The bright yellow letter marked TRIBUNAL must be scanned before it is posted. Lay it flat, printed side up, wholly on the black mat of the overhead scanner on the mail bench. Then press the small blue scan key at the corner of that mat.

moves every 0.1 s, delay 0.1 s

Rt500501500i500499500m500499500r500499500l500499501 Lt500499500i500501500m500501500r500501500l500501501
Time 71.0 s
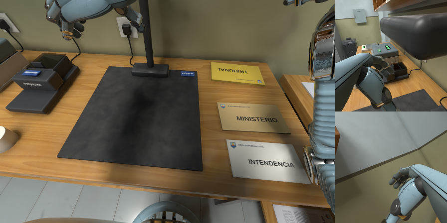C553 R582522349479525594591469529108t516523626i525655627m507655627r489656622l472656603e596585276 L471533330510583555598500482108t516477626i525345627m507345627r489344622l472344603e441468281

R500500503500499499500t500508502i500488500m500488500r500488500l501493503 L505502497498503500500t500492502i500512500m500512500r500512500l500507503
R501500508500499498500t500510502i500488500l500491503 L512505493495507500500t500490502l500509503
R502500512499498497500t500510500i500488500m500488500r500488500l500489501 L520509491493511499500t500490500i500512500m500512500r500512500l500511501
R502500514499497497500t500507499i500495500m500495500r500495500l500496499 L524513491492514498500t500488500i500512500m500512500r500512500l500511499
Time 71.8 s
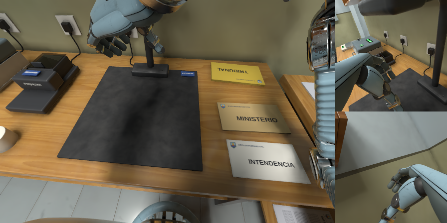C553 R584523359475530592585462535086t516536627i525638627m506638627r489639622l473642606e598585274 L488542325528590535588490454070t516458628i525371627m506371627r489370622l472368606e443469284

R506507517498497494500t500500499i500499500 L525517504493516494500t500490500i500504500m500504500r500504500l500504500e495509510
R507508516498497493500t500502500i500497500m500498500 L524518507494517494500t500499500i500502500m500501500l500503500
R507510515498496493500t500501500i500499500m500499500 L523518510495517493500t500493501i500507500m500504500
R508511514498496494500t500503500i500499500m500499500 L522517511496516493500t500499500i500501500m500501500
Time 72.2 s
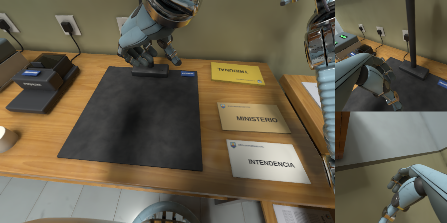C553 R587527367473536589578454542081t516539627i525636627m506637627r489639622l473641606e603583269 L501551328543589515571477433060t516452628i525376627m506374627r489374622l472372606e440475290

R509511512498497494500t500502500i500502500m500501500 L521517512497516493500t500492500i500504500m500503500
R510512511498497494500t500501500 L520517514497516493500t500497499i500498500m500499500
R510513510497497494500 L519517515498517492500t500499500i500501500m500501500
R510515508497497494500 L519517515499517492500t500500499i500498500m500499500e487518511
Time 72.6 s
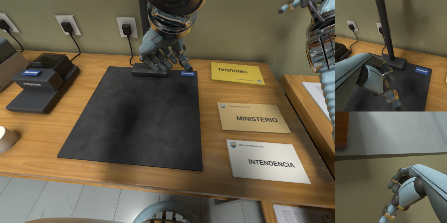C553 R591532372472541587572449547080t516541627i525638627m506638627r489639622l473641606e606583265 L510558332553585500552468421053t516446628i525378627m506376627r489375622l472372606e437480295

R510515507497496494500 L518516516500516493500i500498500
R512516506497496494500 L518516517501516493500
R513516506497497494500e510494486 L516516517501517493500t500501500
R512517505497497494500e510493486 L515515517502517493500
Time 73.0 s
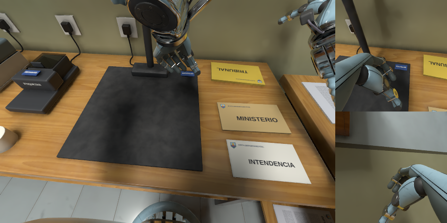C553 R596541376472548583563444554080t516541627i525638627m506638627r489639622l473641606e611580258 L519566339560578483523463410052t516444628i525376627m506375627r489375622l472372606e431491301

R512517503497497495500 L514513518504516493500
R512518503497497495500 L513513518504516493500
R512518503496496495500 L513513518505516494500
R512517503496496496500 L512512518506515495500
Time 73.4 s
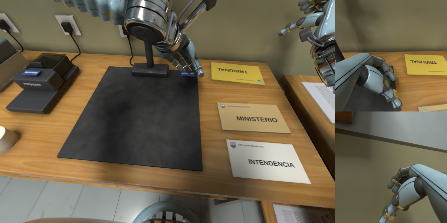C553 R601548377472554579556442559080t516541627i525638627m506638627r489639622l473641606e614579254 L525571345561574473499467406054t516446628i525376627m506375627r489375622l472372606e428498305

R513517502497496496500 L512510518507515495500
R513517503497496496500 L511509518508515495500
R512517503496496496500 L510509518509515495500e502514507
R511517503496496496500 L510509519509515495500e504513507
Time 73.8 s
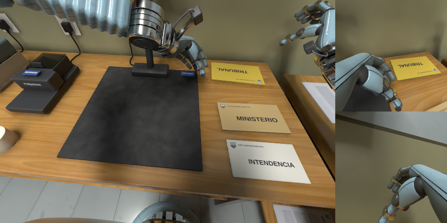C553 R606556378470560574548442566080t516541627i525638627m506638627r489639622l473641606e617575250 L531575353559573466474478406054t516446628i525376627m506375627r489375622l472372606e427506308

R512518504496496496500 L510508519510514496500e507514508
R512518505496496496500 L510507520511513497500
R511517505496495497500 L510505520513512497500
R509517505496495497500 L510504521514512497500
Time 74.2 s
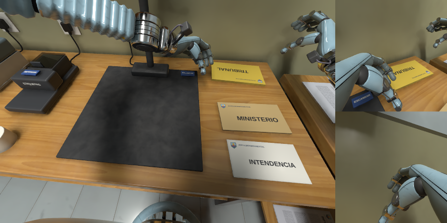C553 R611564380469566568540444572080t516541627i525638627m506638627r489639622l473641606e620569248 L535578360555576465452494412054t516446628i525376627m506375627r489375622l472372606e431510311

R508518506496495496500 L509505523514511498500
R508518508496495496500 L511505524515509499500
R507517507496495496500 L512505526516507499500
R504515507496496496500 L513503529517506499500
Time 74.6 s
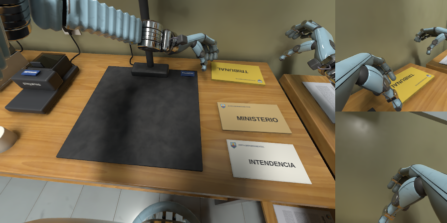C553 R615572383468572562531446579080t516541627i525638627m506638627r489639622l473641606e622562250 L540581371552581473438514423054t516446628i525376627m506375627r489375622l472372606e436518315

R503513506497497497500 L515503534517503499500
R502511505498497497500 L517503538517500500500
R501509505498498497500 L516503537515498500500
R501508504498498498500 L514502532512496500500
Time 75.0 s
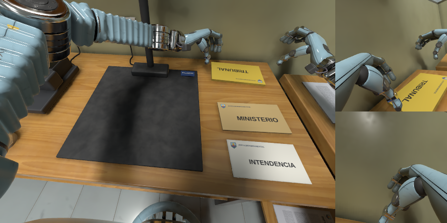C553 R616578385468576557524448582080t516541627i525638627m506638627r489639622l473641606e622557254 L547582387551586492434532432054t516446628i525376627m506375627r489375622l472372606e445530319

R500505502 L509502522508496500500
R500502501
hold
R499499499500500499500
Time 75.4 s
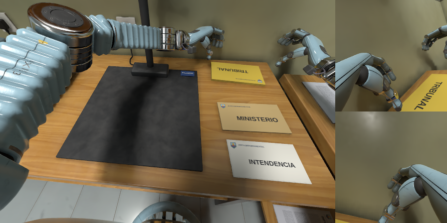C553 R617581387468577555522449583080t516541627i525638627m506638627r489639622l473641606e622555256 L550583395551586501437538433054t516446628i525376627m506375627r489375622l472372606e452537320

hold
hold
L500499500
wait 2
R499499500
hold
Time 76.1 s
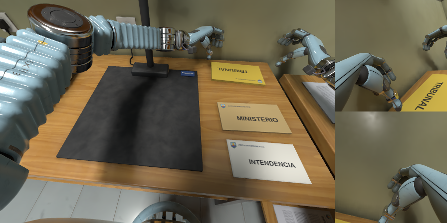C553 R617580386469577555522449583080t516541627i525638627m506638627r489639622l473641606e622555256 L550583395551586502437538433054t516446628i525376627m506375627r489375622l472372606e452537320

hold
R499502499 L500502500
R496515500 L500515499
R493528501500499500500 L500529499500499500500
R493530502 L501532499
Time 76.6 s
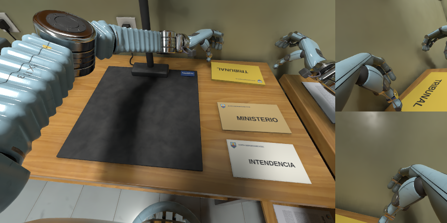C553 R615585387469577555521449584080t516541627i525638627m506638627r489639622l473641606e621558256 L550588395551586502437538433054t516446628i525376627m506375627r489375622l472372606e453539320

R495525501 L503525499
R494517500 L504516498e509512497
R494511500 L504511499e509506498
R491504501 L507504498e509503500
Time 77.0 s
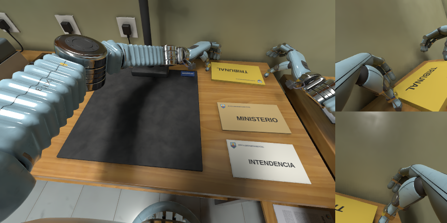C553 R613595387468577555521449584080t516541627i525638627m506638627r489639622l473641606e618567257 L552598394551586502437539432054t516446628i525376627m506375627r489375622l472372606e455549319

R489501501 L510502498e509502500
R489502502 L512503498e509503499
R492501502t500499500 L509502498t500501500e507503499
R493498502 L508499498e504502500
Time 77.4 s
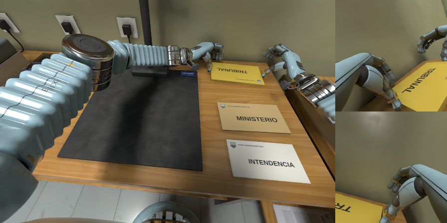C553 R610596388469578555521449584080t514541627i525638627m506638627r489639622l473641606e617570258 L555598395550587502437538432055t515447628i525376627m506375627r489375622l472372606e459549319

R494493502t503498500 L507494498500500498500e501500500
R496484501501500504500t505499500 L505484498500500495500t503498500e495499500
R497474500502500506500 L503473497499500492500
R496470500502500507500t507499500 L501470497499500490500t504497500
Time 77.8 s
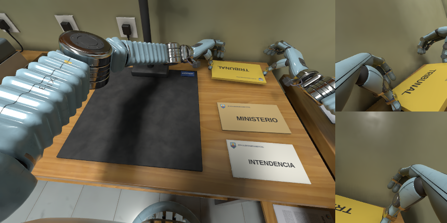C553 R609591388467577555521450584081t512540627i525638627m506638627r489639622l473641606e618567257 L555594394553585502439540432057t513449627i525376627m506375627r489375622l472372606e458547319

R496470501501500507500 L502470498499500490500t505496500
R496481501501501505500t508499500 L503481498
L505491497499501497500t506496500
Rt507499500
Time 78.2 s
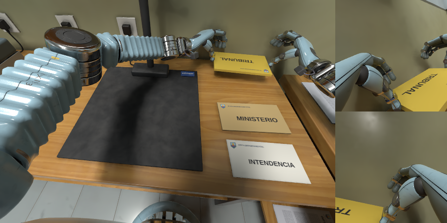C553 R610582387463575556524450583080t515541627i525638627m506638627r489639622l473641606e621560257 L554585395560580501442544432055t514447628i525376627m506375627r489375622l472372606e454545320

Rt507498500 Lt506497500
hold
R491497501501500502500t507498500 L505498495t506498500
R480497495501497502500t507499500 L495498487499499498500
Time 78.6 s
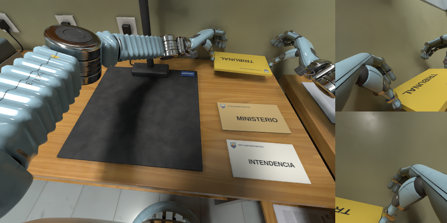C553 R610582387463575556524450583081t515540627i525638627m506638627r489639622l473641606e621560257 L554584395560580501442544432054t515446628i525376627m506375627r489375622l472372606e454544320

R468496487500495503500 L482497478499498498500
R456495481500493503500t508499500 L471494471500498497500
R449495478501491503500 L464493467500498497500
R446497478501490503500 L461494465499498497500
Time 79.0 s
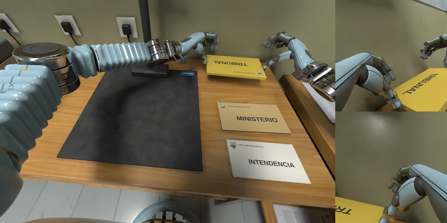C553 R595581379457575551515450586081t516540627i525638627m506638627r489639622l473641606e623560251 L540584384560580503445544429054t516446628i525376627m506375627r489375622l472372606e431554314

R445496477500490503500 L461494465499498497500
R444495477500490503500 L460495466499497498500
R444496477500490503500t508500500 L460496467499497498500
R444498478500490503500 L460497467499498497500t506497500
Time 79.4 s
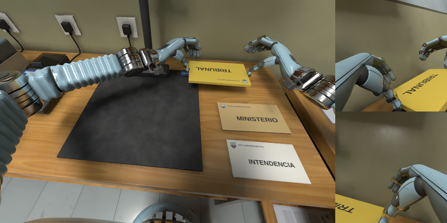C553 R574580369449575543501451587082t516539627i525638627m506638627r489639622l473641606e624560247 L519583371561579505448544427054t516447628i525376627m506375627r489375622l472372606e409561301

R443498478500490503500 L459497468499498497500
R442498478500490503500 L459497468499498497500
R442499478500490503500t507501501e495512506 L459498468499497497500e467505456
R442500478500489503500 L459500469499497497500e470502454
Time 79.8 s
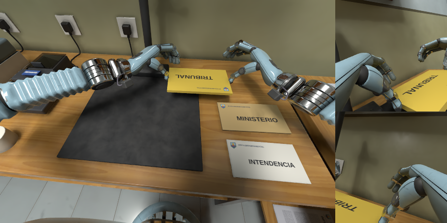C553 R555580360444575535489451587082t516539627i525638627m506638627r489639622l473641606e623562247 L501582360561579506451544425055t516447628i525376627m506375627r489375622l472372606e396560288

R442501478500489504500t507503501 L458501470499497497500
R442502478500490504500 L458503471499497497500
R442504478499490503500t507506501 L459505471499497498500
R442507479499490503500 L459507472500497498500
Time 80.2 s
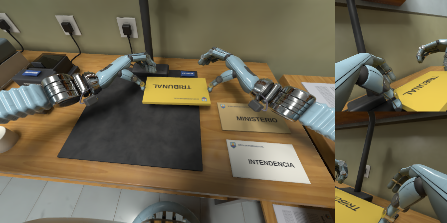C553 R533582351438574525475451584085t516536627i525638627m506638627r489639622l473641606e621564252 L480584348562578509455544422055t516447628i525376627m506375627r489375622l472372606e383555267

R444510480500490503500t507507501 L461510473500498497500
R449514481500491503500t507507501 L466515476499498497500
R456519484499493503500 L473519480499498498500
R469520488499496503500t507506501 L485520487500498498500
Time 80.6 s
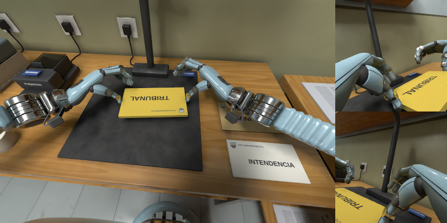C553 R511589342435574513461452579082t516539627i525638627m506638627r489639622l473641606e615572260 L460591337562578510458544421055t516447628i525376627m506375627r489375622l472372606e376545247

R480518492 L495518493
R488511495t507506501 L503510496
hold
R492501498 L507502498
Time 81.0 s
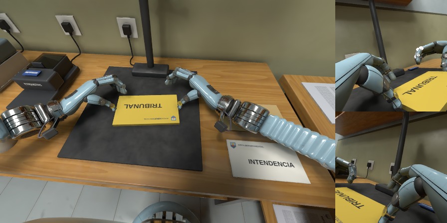C553 R508594341434574512460452578082t516540627i525638627m506638627r489639622l473641606e613576260 L457596335562577511459544421054t516446628i525376627m506375627r489375622l472372606e376546246

hold
R493500498
R497500498 L502501499
R503498499t506506501 L497500498
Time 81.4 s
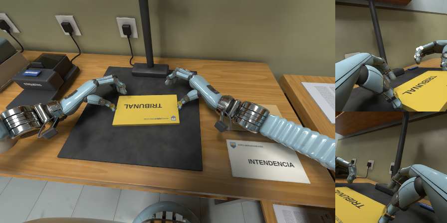C553 R508594341434574511460452578081t517540627i525638627m506638627r489639622l473641606e613576260 L457596335562578510458544420053t517446628i525376627m506375627r489375622l472372606e376546246

R508493499 L492494498
R511489502 L489487499500498498500t502499500
R511486515500503501500t498499500 L492475503500494499500t498501500
R509483529499504500500t495496499 L494466506501491500500t496503500
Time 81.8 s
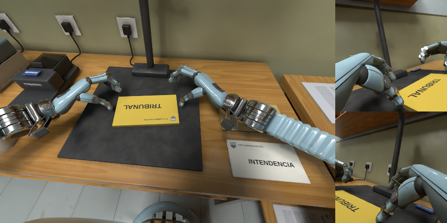C553 R512591342433573512462451579076t522546628i525638627m506638627r489639622l473641606e615574259 L452592335563576512461545419051t521443628i525376627m506375627r489375622l472372606e376542244

R508482539499505500500t494495499 L484463504503490502500t495503500
R508483544499505500500 L472463503505491503500
R509484546499505500500 L465465505506492502500
R510487548500505500500 L464469509506493501500
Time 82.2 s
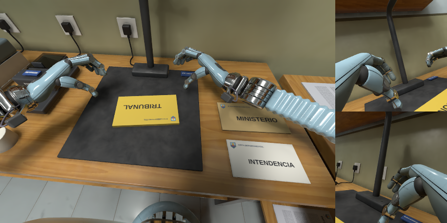C553 R515583359433573515467453582080t516541627i525638627m506638627r489639622l473641606e613567269 L443576338558577525472548417054t516446628i525376627m506375627r489375622l472372606e375536234

R510492549500506500500 L468476512504494501500
R510498549499506500500 L475483511502496501500
R508508545499505500500 L486491507501498500500
R508517538500505500500 L495497502
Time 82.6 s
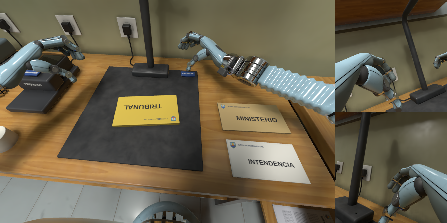C553 R520581381434573519473454585081t516541627i525638627m506638627r489639622l473641606e607559281 L431567342555577533477551417055t516447628i525376627m506375627r489375622l472372606e376530230

R505523524
R503524511
R501519503
R500512500
